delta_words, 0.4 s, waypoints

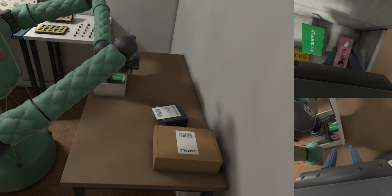R -53 490 840, -3 78 63, 100 3 1, 37. L -135 676 975, 18 98 0, 1 0 -100, 39. Base. Camera 704, 5 60 80, 100 -9 0

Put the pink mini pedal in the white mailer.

R right 1 down 1 tipaway 0 L down 3 tipaway 0 open 12 B500500500
